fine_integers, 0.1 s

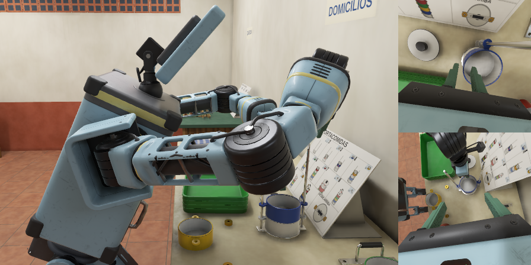R 514 -140 368, 0 53 -85, 100 0 0, 90. L 535 37 140, 14 -2 -99, -12 -99 0, 28. Base. Camera 189 -928 580, 7 97 -25, 100 -7 0
51384,-13996,36774,-19013,-19071,-5432,8977,53464,3681,13985,31175,-1921,2215,2832,0,0,0

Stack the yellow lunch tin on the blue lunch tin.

51396,-13981,36774,-19015,-19072,-5431,8977,53465,4480,15885,31179,-1913,2207,2832,-8,0,0
